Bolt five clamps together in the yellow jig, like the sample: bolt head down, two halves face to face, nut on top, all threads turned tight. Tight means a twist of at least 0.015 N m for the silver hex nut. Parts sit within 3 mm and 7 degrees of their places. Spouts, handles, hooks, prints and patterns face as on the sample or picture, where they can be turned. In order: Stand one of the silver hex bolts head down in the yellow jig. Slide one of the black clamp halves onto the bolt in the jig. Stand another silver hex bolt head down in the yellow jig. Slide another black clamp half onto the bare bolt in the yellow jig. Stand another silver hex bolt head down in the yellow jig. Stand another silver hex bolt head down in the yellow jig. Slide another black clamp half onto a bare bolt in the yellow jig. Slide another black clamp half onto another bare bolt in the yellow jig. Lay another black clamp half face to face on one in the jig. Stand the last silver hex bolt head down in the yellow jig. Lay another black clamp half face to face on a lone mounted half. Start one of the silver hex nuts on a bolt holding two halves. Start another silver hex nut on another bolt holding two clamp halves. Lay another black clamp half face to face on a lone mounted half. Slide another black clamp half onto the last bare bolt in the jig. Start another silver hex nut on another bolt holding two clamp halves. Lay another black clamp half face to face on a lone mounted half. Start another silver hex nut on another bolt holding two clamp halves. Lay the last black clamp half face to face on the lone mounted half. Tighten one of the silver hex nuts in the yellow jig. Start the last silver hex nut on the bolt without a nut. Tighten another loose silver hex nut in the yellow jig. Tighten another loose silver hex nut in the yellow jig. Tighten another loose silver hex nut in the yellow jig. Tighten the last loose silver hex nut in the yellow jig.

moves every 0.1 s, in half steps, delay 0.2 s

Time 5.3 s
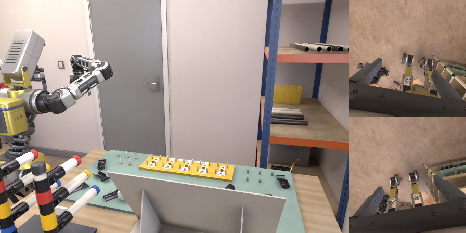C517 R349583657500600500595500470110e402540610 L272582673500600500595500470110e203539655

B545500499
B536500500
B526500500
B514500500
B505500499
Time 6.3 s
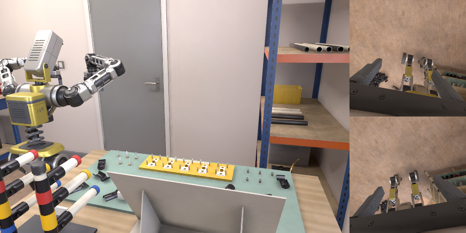C517 R360583687500600500595500468110e412540639 L283582704500600500595500468110e214539687

B521499471
R503500499 L502500501 B524499466
B527499461
B529499456
L503500499 B532499452
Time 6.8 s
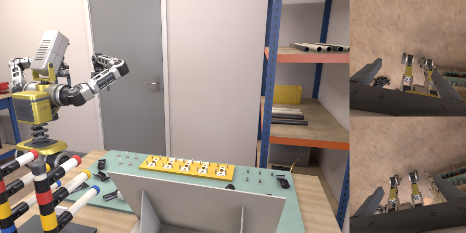C517 R372583690500600500591500459110e419540637 L297582715500600500591500459110e226539705

B535499448
B538498444
B541497440
B543497437
B545497433
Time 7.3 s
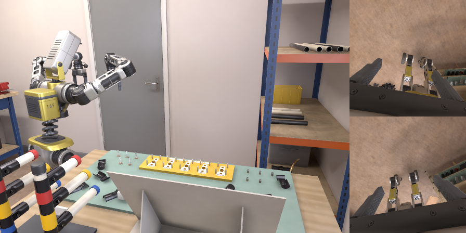C517 R394583692500600500582500443110e430540631 L325582730500600500582500443110e254539734

B547497430
B549497427
B551497425
R501500498 B552496422
B554496420
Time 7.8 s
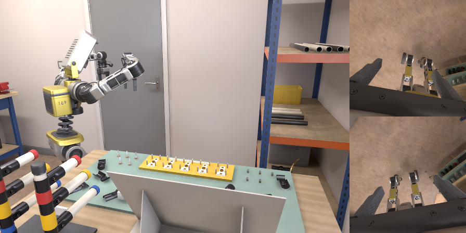C517 R424583688500600500564500424110e443540620 L367582743500600500565500424110e299539764

B555496418
B556496417
B557495416
B558495415
B558496414
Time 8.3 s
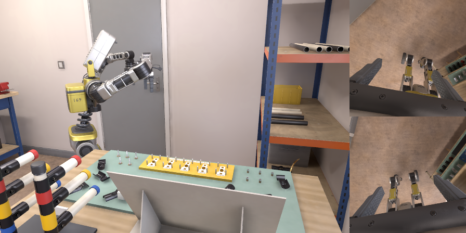C517 R457583674500600500538500408110e454540602 L419582743500600500539500408110e361539784

B558496414
B557495414
B557495415
B557496415
B557496416
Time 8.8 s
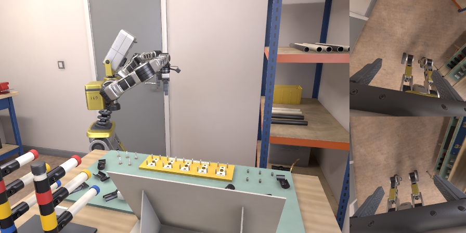C517 R486583648500600500507500400110e460540581 L473582726500600500507500400110e431539783

B556496417
B555496419
B553496421
B552496423
B550496426
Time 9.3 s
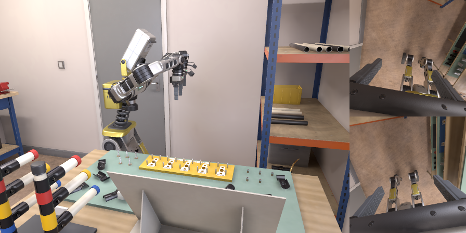C517 R504583615500600500475500403110e459540560 L516582693500600500475500403110e495539761

B549497428
B547497431
B544497434
B542498438
B539498441
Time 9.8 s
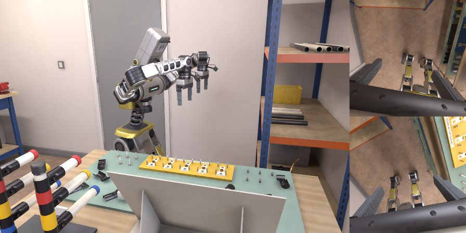C517 R511583583500600500449500414110e453540543 L545582655500600500449500414110e543538726

B537498445
B534498449
R500500500 B532499454
B528499458
B525499463
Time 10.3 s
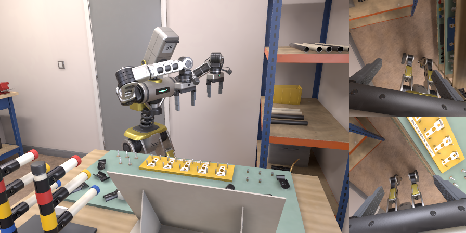C517 R510583557500600500431500427110e444540531 L558582620500600500432500427110e572538690

R499500502 B522499467
B519500472
L501500503 B516500477
B512500482
R502500501 B508500487
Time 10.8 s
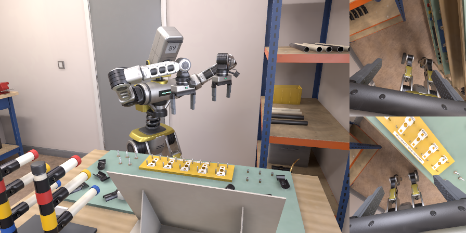C517 R507583541500600500422500437110e438540524 L563582597500600500422500437110e586538664

B505500493
B502500497
B500500495
B500500489
B500500480
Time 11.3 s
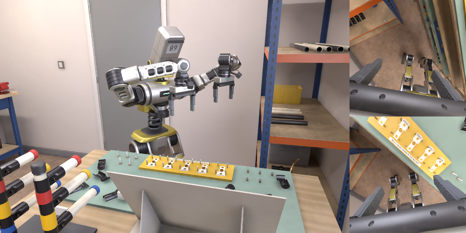C517 R506583537500600500419500441110e436540522 L564582590500600500420500441110e590539656

R498500499 B500500472
B500500464
B500500458
B500500451
R498500499 L499500497 B500500445
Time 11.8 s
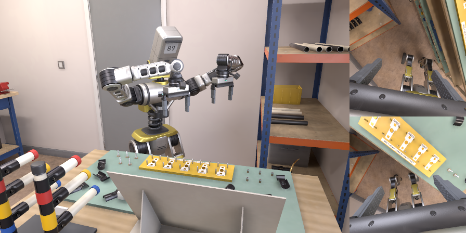C517 R497583534500600500415500448110e427540526 L560582583500600500415500448110e591539646

B500500439
B500500434
B500500429
B500500425
B500500422
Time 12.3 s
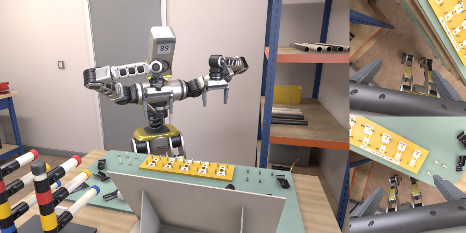C517 R476583531500600500406500467110e405540538 L547582564500600500406500467110e592539620

B500500420
B500500419
B500500418
B500500417
B500500418
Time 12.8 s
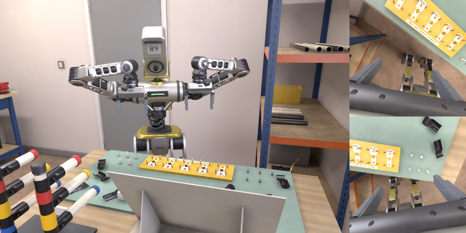C517 R446583535500600500400500497110e380540562 L524582545500600500400500496110e583539585

B500500420
B500500422
B500500425
B500500429
B500500433
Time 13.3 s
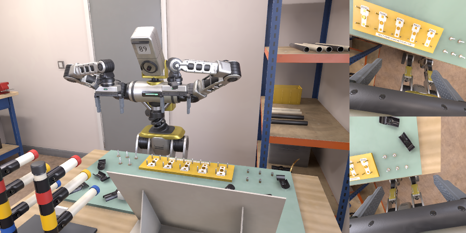C517 R417583547500600500404500527110e363540593 L495582534500600500404500527110e563539554

B500500438
B500500444
B500500450
B500500456
B500500463
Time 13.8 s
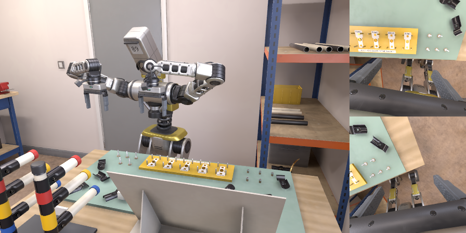C517 R398583563500600500413500550110e357540621 L470582531500600500413500550110e541539534

L502500501 B500500471
R501500498 B500500479
B500500487
R501500498 L501500498 B500500494
hold
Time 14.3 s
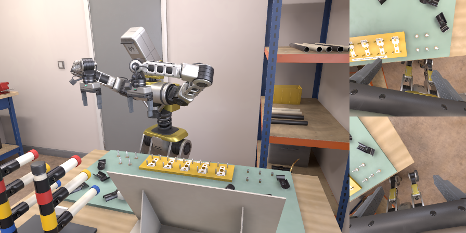C517 R390583573500600500421500561110e356540636 L457582532500600500421500561110e528539526

hold
hold
hold
L495514497500500500460
L489530494500500500460
